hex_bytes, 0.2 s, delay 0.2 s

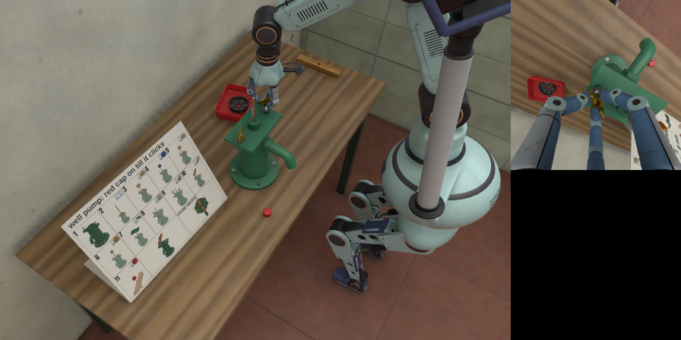R 29 917 932, 1 100 1, -53 1 -85, 13, tips 0 -12 146, 14 8 146, -13 8 146. Base. Camera 1897, 0 80 60, 100 0 0

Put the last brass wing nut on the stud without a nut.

80180083B800800800FFF800800800800800800800800800800800800
